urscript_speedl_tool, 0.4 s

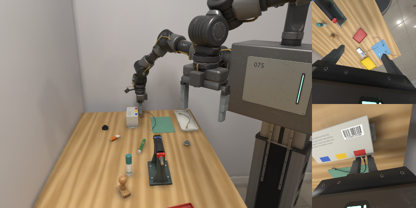R -99 583 1395, 1 100 -9, -8 9 99, 19. L 126 248 600, 0 100 0, 71 0 -71, 110. Base. Camera 635, 0 36 93, 100 0 0

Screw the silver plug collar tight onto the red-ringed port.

speedl(in_tool([0.000, -0.008, 0.000, -1.37, 0.00, 0.01]), a=5) # right
rq_move(224) # right
speedl(in_tool([0.000, 0.000, 0.000, 0.00, 0.00, 0.00]), a=5) # left
rq_move(0) # left
set_base([0.000, 0.000, 0.000])
